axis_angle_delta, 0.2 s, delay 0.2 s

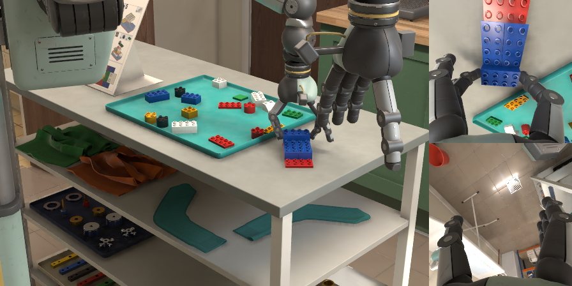R 383 -551 345, 0 0 -100, 0 100 0, 126, tips 0 -75 145, 23 74 147, 0 74 147, -23 74 147. L 594 137 42, 2 0 -100, -95 32 -2, 58, tips 0 38 145, 23 -78 145, 0 -37 146, -23 -78 145. Base. Camera -42 -1297 702, 26 88 -40, 96 -29 -1

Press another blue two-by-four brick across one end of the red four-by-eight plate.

right position: 0.0 0.0 0.0; rotation: -0.01 1.00 -0.02 0.1
left position: 0.0 0.0 -0.9; gripper: 4.3; thumb: 0.0 -1.4 -0.3; index: 0.0 0.0 0.0; middle: 0.0 2.1 -0.4; ring: 0.0 0.0 0.0
base: 0.0 0.0 0.0
